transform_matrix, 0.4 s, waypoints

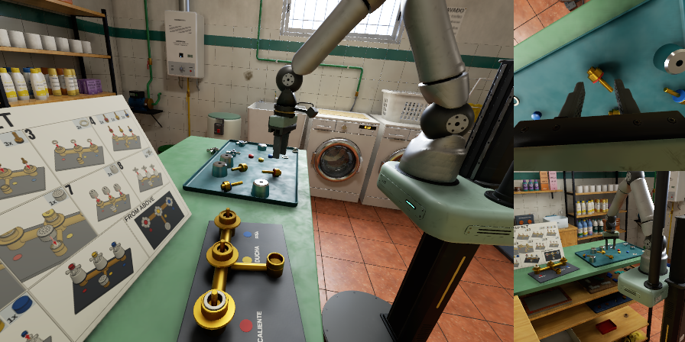R 470 -88 964, 0 0 -100, 51 86 1, 43. Base. Camera 578 654 1210, -5 -92 -39, -100 2 8
matrix: -0.860 0.511 0.002 0.470 0.511 0.860 0.005 -0.088 0.000 0.005 -1.000 0.964; gripper: 0.043
base: 0.000 0.000 0.000

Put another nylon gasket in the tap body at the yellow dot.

matrix: -0.859 0.512 0.001 0.430 0.512 0.859 0.001 -0.237 -0.001 0.002 -1.000 0.956
